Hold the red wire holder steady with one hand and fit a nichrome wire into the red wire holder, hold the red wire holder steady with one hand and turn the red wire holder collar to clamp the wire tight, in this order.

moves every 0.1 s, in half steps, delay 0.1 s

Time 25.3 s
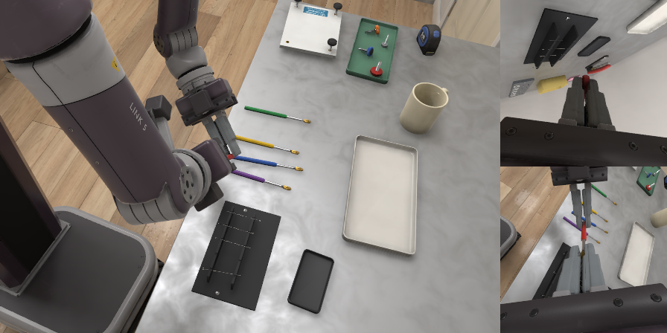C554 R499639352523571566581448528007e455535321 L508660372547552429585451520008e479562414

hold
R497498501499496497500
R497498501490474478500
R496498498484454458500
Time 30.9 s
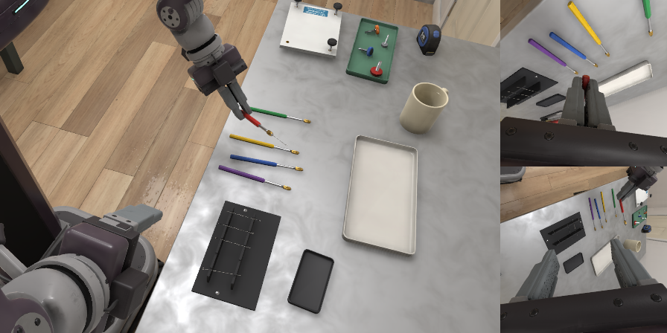C554 R480620309523571567527430566070e435523297 L514665406552582475577468555008e491550420

L508506565516470518500
L505506562516470518500
L506512551511470520500
L502520538505470522500
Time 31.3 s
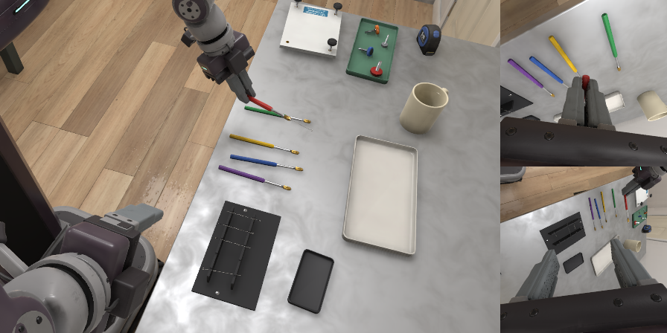C554 R480620309523571567527430566070e435523297 L515668418543590493568473568008e491547422

L501526522501470522500
L498532510498472523500
L497536503496474524500
L497536501496474524500
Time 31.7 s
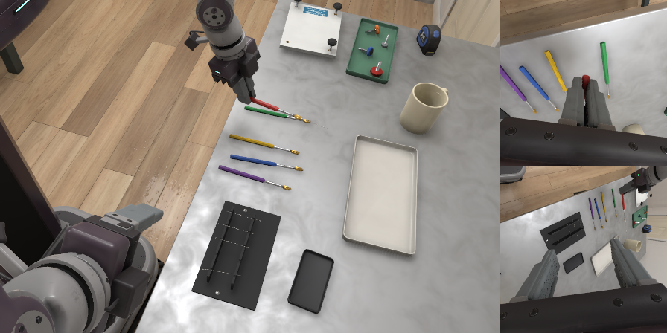C554 R480620309523571566527430566070e435523297 L516675422527596499556485582008e494551422

L497536501496472524500
L496536500496472523500
L497530501498476519500
L498526495497480516500
